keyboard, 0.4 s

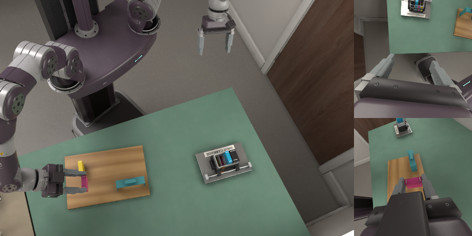R -209 1091 251, 81 58 11, 14 0 -99, 45. L 231 953 717, 7 90 -43, -98 -1 -18, 94. Base. Camera 1234, 9 91 41, 100 -10 0

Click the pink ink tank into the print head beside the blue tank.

R> d89 r5 w21 q2 x10 L> d1
